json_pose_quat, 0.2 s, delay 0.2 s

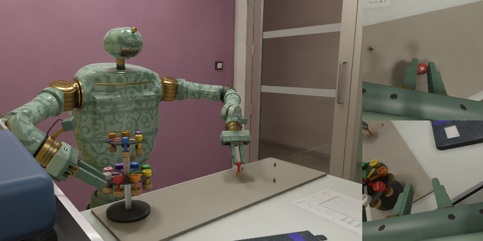R 657 -316 192, 27 76 -60, 94 -34 0, 36. L 541 279 93, 53 -31 -79, -51 -86 0, 19. Base. Camera 1327 -560 458, -80 58 -18, 59 81 -1
{"right": {"position": [0.657, -0.316, 0.192], "rotation": [0.260, -0.731, -0.514, -0.365], "gripper": 0.036}, "left": {"position": [0.541, 0.279, 0.093], "rotation": [0.087, 0.913, -0.250, 0.312], "gripper": 0.019}, "base": [0.000, 0.000, 0.000]}

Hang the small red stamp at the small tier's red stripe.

{"right": {"position": [0.657, -0.317, 0.192]}, "left": {"position": [0.554, 0.211, 0.163], "rotation": [0.103, 0.898, -0.297, 0.307], "gripper": 0.016}}
